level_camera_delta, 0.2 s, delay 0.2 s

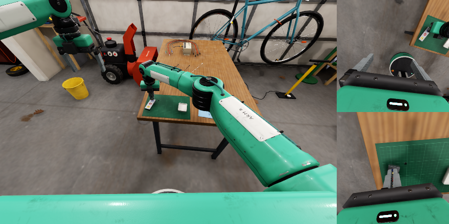R -108 537 595, 1 100 -1, 100 -1 1, 4. L -337 260 471, 0 100 0, 100 0 1, 110. Camera 573, 0 75 66, 100 0 0

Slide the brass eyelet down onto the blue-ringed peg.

R500503499500500500496 L500500500500500500500
